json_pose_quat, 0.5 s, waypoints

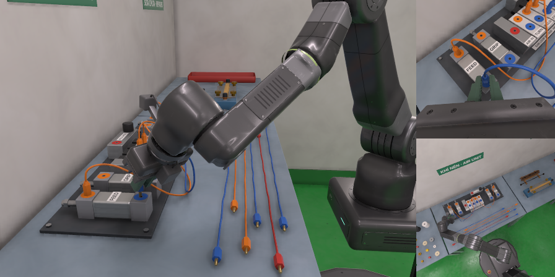R 641 282 888, 50 -42 -76, -64 -77 0, 14. Base. Camera 457 857 1194, 9 -93 -34, -100 -9 -1
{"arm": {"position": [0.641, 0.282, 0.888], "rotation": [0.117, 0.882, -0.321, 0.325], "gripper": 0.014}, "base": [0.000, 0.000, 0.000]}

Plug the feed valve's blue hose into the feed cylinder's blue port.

{"arm": {"position": [0.641, 0.282, 0.877], "gripper": 0.000}}
